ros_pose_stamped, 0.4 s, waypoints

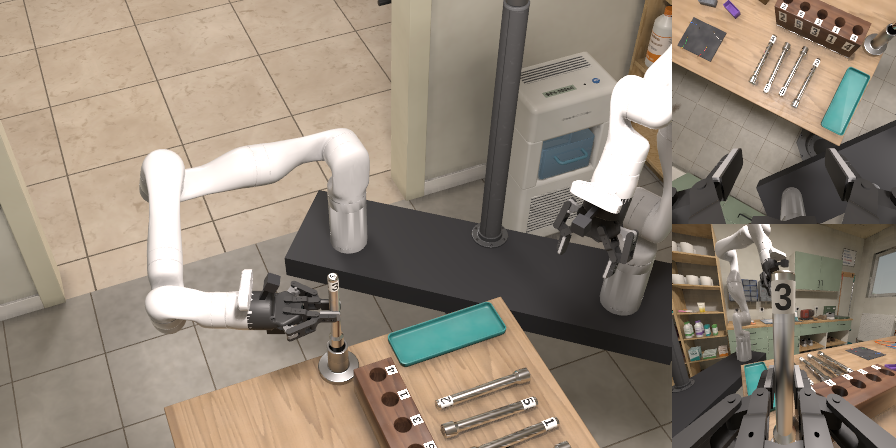R 517 -213 189, -29 96 0, 96 29 0, 19. L 355 230 304, 32 -12 -94, -40 -92 -2, 85. Camera 1531 211 1549, -65 -25 -72, -32 95 -4
right_pose: {position: {x: 0.5171, y: -0.2125, z: 0.1886}, orientation: {x: -0.422, y: -0.567, z: -0.422, w: 0.568}}
right_gripper: {position: 0.0187}
left_pose: {position: {x: 0.3551, y: 0.2296, z: 0.3038}, orientation: {x: 0.964, y: -0.204, z: 0.171, w: 0.025}}
left_gripper: {position: 0.0854}

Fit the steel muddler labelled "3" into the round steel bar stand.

right_pose: {position: {x: 0.5178, y: -0.2113, z: 0.1649}, orientation: {x: -0.422, y: -0.562, z: -0.422, w: 0.572}}
right_gripper: {position: 0.0000}
left_pose: {position: {x: 0.3550, y: 0.2294, z: 0.3039}, orientation: {x: 0.964, y: -0.204, z: 0.171, w: 0.025}}
